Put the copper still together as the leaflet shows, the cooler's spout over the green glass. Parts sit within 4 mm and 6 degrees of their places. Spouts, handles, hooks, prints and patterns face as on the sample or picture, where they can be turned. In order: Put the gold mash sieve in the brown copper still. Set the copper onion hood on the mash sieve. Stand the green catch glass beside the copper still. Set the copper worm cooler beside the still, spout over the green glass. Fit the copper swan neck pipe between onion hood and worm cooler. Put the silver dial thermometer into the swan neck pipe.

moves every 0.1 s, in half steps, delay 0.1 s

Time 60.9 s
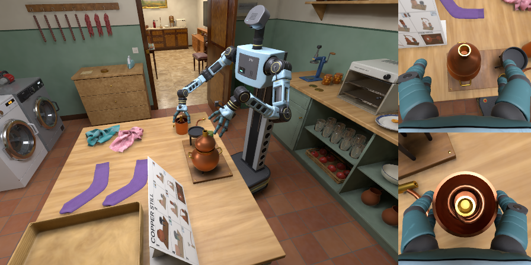C535 R458695570494587451401500513103t519441631i519560631m481561631r481440631e513629653 L515640465440580493486499599111t519574627i519427627m481427627r481573627e611636487

Rt500504500i500501500m500495500r500505500
Rt500504500i500501500m500495500r500505500
Rt500498500m500495500r500505500
Rt500498500m500499500r500505500
Rt500505501i500493502m500493502r500506501
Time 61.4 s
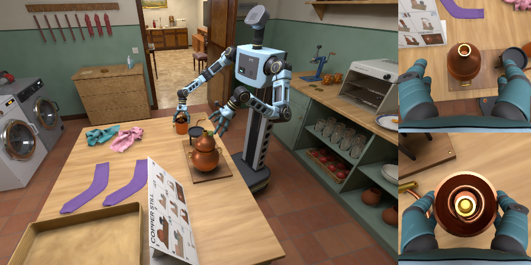C535 R459695570494587451401500513103t519442631i519561631m481557631r481445631e513629653 L515640465440580493486499599111t519574627i519427627m481427627r481573627e611636487

Rt500516501i500477503m500478502r500521501
Rt500525501i500463502m500463500r500536499
R502492501t500527500i500460500m500459498r500541497 L502496501
R500480503 L502488501
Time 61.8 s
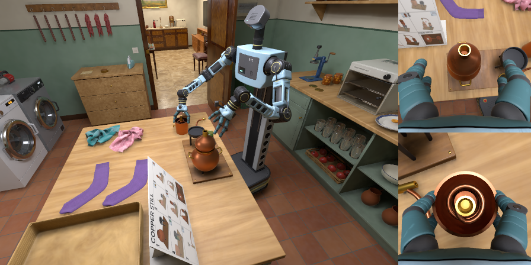C535 R459694570494587451401500513095t519446631i519557632m481555631r481448631e513629653 L515640465440580493486499599111t519574627i519427627m481427627r481573627e611636487

R499460504m500459498 L502478501
R497436507500504500500t500524501 L503464503
R492430517500512500500 L504460501
R486436527500520500500 L504464501
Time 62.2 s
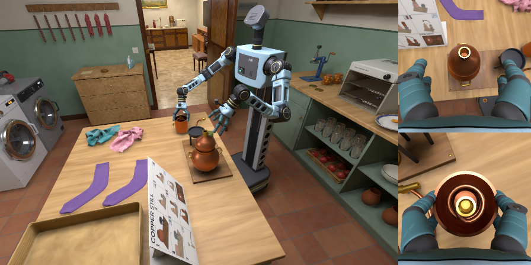C535 R458687571493587451401500515095t519446631i519557632m481555631r481448631e512627656 L515636465440580493486499599111t519574627i519427627m481427627r481573627e610634485

R477448541500530500500e497478536 L503474500
R469456552500540500500e500478541
R465460559500546500500e503478541
R463462562499550502500e506480541 L503496503
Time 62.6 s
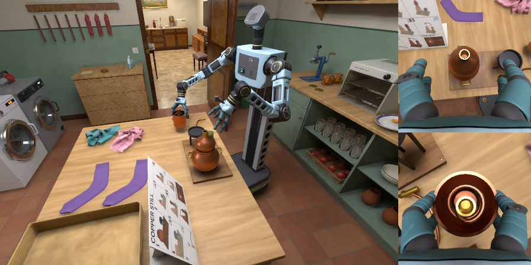C535 R453680579484587454406500534095t519446631i519557632m481555631r481448631e512624662 L515633465440580493486499599111t519574627i519427627m481427627r481573627e609633484

R461460564499550502500e507480536
R461460564500550500500e505480532
R461460564500550500500e503480528
R461462564500550500500
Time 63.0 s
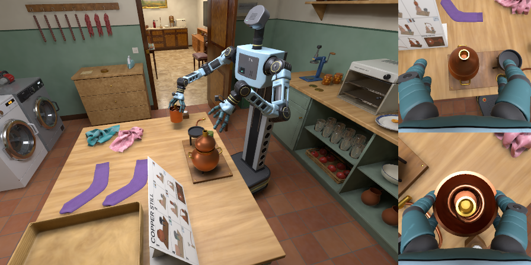C535 R447675588473587459417500556095t519446631i519557632m481555631r481448631e513622667 L515632465440580493486499599111t519574627i519427627m481427627r481573627e609633484

R460462563502550501500
R461462564502550501500
R460460563502550501500
R461460564499550502500
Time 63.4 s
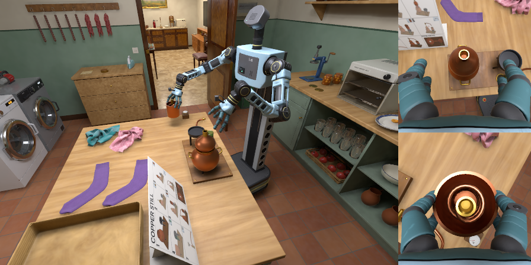C535 R440670598463587469436500577095t519446631i519557632m481555631r481448631e513619671 L515632465440580493486499599111t519574627i519427627m481427627r481573627e609633484

R460458563499550502500
R460460563502550501500
R460460563502552501500
R461460561502552501500
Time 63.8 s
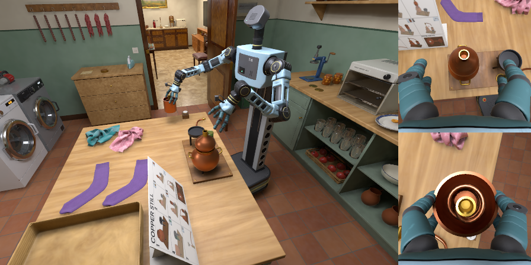C535 R432664610455587482463500593095t519446631i519557632m481555631r481448631e513616673 L515632465440580493486499599111t519574627i519427627m481427627r481573627e609633484

R461460561502552501500
R461460561502550501500
R461460561500550500500
R460460563500550500500e481488482
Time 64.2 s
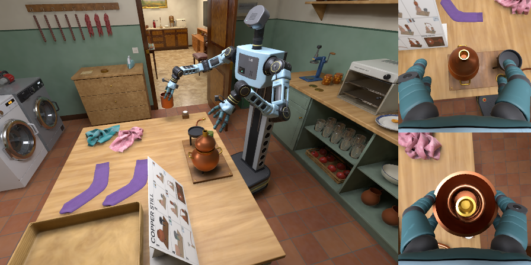C535 R425658620451587496491500600095t519446631i519557632m481555631r481448631e511615671 L515632465440580493486499599111t519574627i519427627m481427627r481573627e609633484

R460460563502550501500e478488480 Le493502505
R460460563502550501500e476488476
R461460561502550501500e475490470
R461458561502550501500e474488466
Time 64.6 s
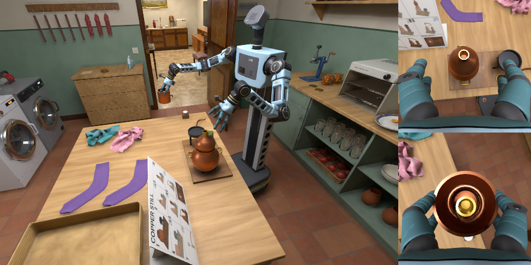C535 R419653629452587508515500599095t519446631i519557632m481555631r481448631e509614669 L515632465440580493486499599111t519574627i519427627m481427627r481573627e608633485

R463460558502548501500e473486463
R467464553502544501500e473484463
R473470543502536501500
R480476531502528501500
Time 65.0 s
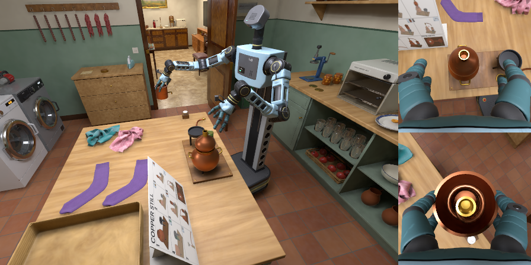C535 R412648640456587521542500591095t519446631i519557632m481555631r481448631e504611663 L515632465440580493486499599111t519574627i519427627m481427627r481573627e608633485

R489482520502518501500
hold
hold
hold
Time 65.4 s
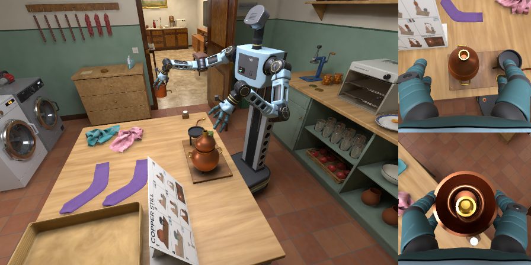C535 R410646643458587525549499587095t519446631i519557632m481555631r481448631e503610661 L515632465440580493486499599111t519574627i519427627m481427627r481573627e608633485

hold
Rt499525501i501461500
hold
L505500497
R506492499
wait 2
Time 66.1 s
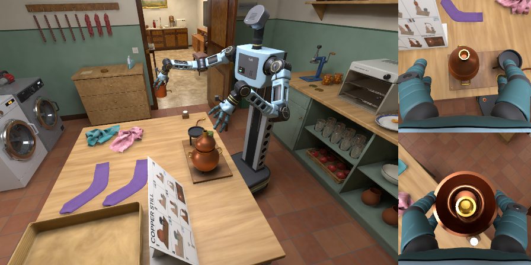C535 R410646643458587525549499587095t519446631i519557632m481555631r481448631e503610661 L515632465440580493486499599111t519574627i519427627m481427627r481573627e609633485

hold
R504494498
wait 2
B500503499
B500509498
B501516497
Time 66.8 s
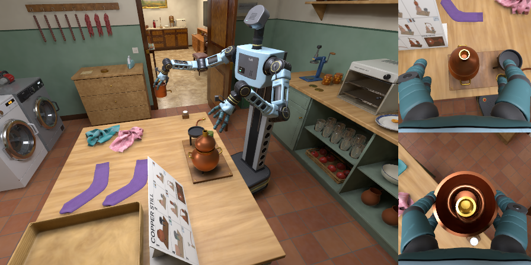C535 R410646643458587525550499587095t519446631i519557632m481555631r481448631e503610660 L515632465441580493487499599111t519574627i519427627m481427627r481573627e609633483

B501522495
B501528494
L507500495 B501534493
B501540491
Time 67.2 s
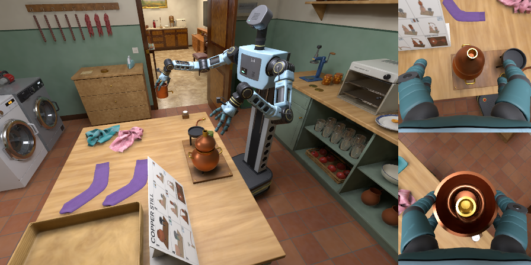C535 R414646637458587526551499586095t519446631i519557632m481555631r481448631e507610654 L517633458440580493488499599111t519574627i519427627m481427627r481573627e611633476

B502545490
B502550489
B502554488
B502559487
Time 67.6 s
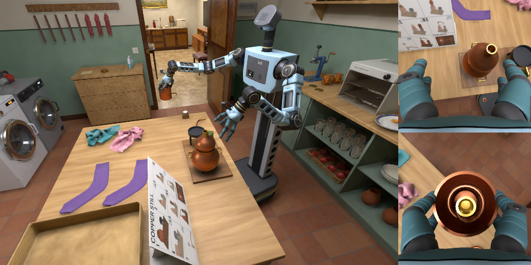C535 R424646626459587527553499585095t519446631i519557632m481555631r481448631e517610640 L522632444440580495491499600111t519574627i519427627m481427627r481573627e616633459

B503562486
B503566485
B503568485
B503571485
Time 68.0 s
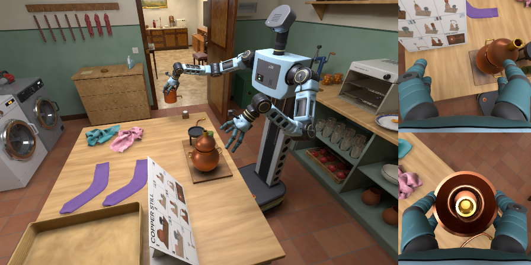C535 R439646607460587529557499582095t519446631i519557632m481555631r481448631e534610614 L528632421440580498495499600111t519574627i519427627m481427627r481573627e624633429

B504572484
B504574483
B504574483
B503574484
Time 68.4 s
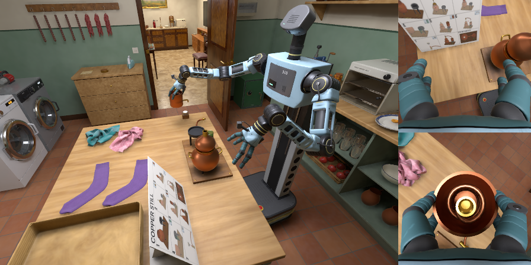C535 R453646587461587531561499579095t519446631i519557632m481555631r481448631e549610589 L533632396440580501500499600111t519574627i519427627m481427627r481573627e629633400

B503573484
B503572484
B503570484
B503568485
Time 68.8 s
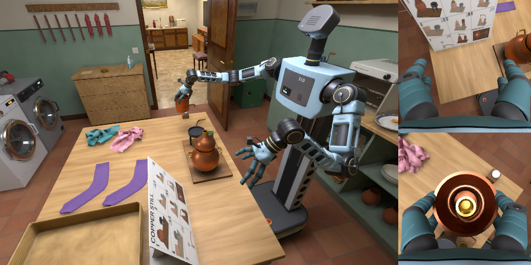C535 R466646566463587532565499576095t519446631i519557632m481555631r481448631e562610564 L537632372440580504505499600111t519574627i519427627m481427627r481573627e633633371

B503565486
B503561487
B502557487
L503498503 B502554488
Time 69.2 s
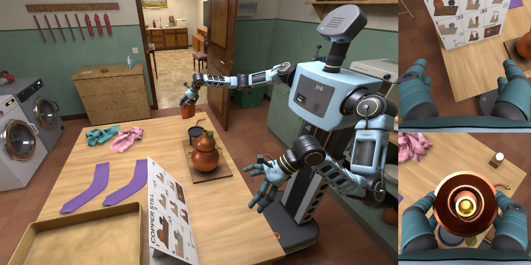C535 R477646547464587534568499574095t519446631i519557632m481555631r481448631e572610542 L539633350440580506509499600111t519574627i519427627m481427627r481573627e635633346

B502549489
B502544490
B502538491
B501532493
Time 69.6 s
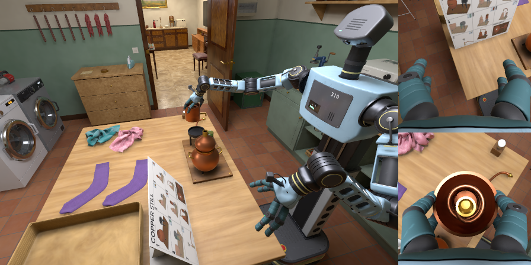C535 R484645534465587535570499572095t519446631i519557632m481555631r481448631e578610529 L541633335440580508512499599111t519574627i519427627m481427627r481573627e636633332

B501526495
B501520496
B501514497
B500508498
